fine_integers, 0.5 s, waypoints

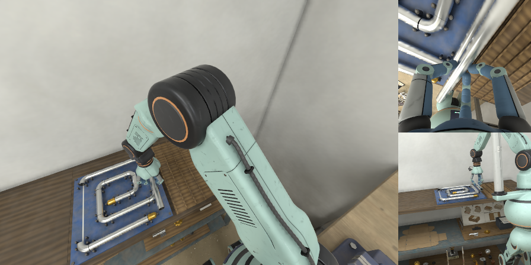R 438 199 883, 1 -1 -100, 1 -100 1, 20, tips 0 -24 146, 10 11 143, -10 11 143. Base. Camera 45 173 1528, 63 -32 -71, -45 -89 0
43767,19916,88312,31340,132,83,1991,0,-2403,14554,1005,1095,14268,-1035,1084,14272,0,0,0

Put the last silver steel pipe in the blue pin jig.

46202,38184,88473,31387,122,296,500,0,-1215,14098,554,330,13815,-557,316,13814,1,-3,0
